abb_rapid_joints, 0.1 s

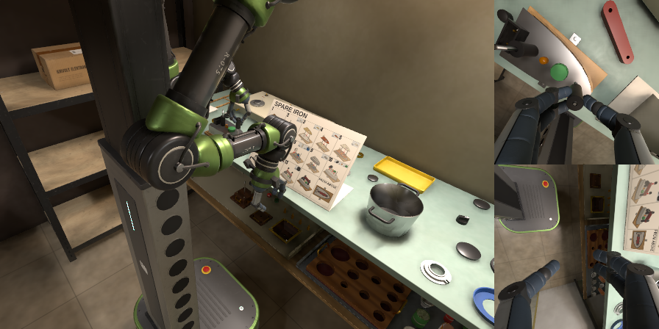R joints -3 -48 130 0 -104 1, 161 -217 164, 31 1 -95, 95 4 31, 49, tips 0 -34 146, 12 32 147, -12 32 147. L joints 18 -2 94 39 -81 104, 472 275 136, 0 0 -100, 56 -83 0, 14, tips 0 16 145, 12 -15 146, -12 -15 146. Torso joints 839. Base. Camera -364 -641 775, 57 58 -59, 73 -68 4
T_ROB_R: MoveAbsJ [-3.0,-48.2,130.3,0.2,-104.2,0.8], vmax, fine, tool0;
T_ROB_R: g_MoveTo 49.3;
T_ROB_R: Set_thumb [0.0,-33.9,145.8];
T_ROB_R: Set_index [11.5,32.4,146.7];
T_ROB_R: Set_middle [-11.5,32.4,146.7];
T_ROB_L: MoveAbsJ [17.7,-2.0,94.0,38.6,-81.0,104.0], vmax, fine, tool0;
T_ROB_L: g_MoveTo 14.0;
T_ROB_L: Set_thumb [0.0,15.9,144.9];
T_ROB_L: Set_index [11.5,-15.5,146.4];
T_ROB_L: Set_middle [-11.5,-14.9,146.2];
Set_torso [838.6];
Set_base [0.0,0.0,0.0];

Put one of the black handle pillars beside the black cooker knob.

T_ROB_R: g_MoveTo 49.5;
T_ROB_R: Set_thumb [0.0,-34.2,145.9];
T_ROB_R: Set_index [11.5,32.8,146.7];
T_ROB_R: Set_middle [-11.5,32.8,146.7];
T_ROB_L: MoveAbsJ [17.7,-2.0,100.5,38.1,-86.1,108.1], vmax, fine, tool0;
T_ROB_L: g_MoveTo 0.2;
T_ROB_L: Set_thumb [0.0,9.4,142.7];
T_ROB_L: Set_index [11.5,-8.6,144.4];
T_ROB_L: Set_middle [-11.5,-9.0,144.3];
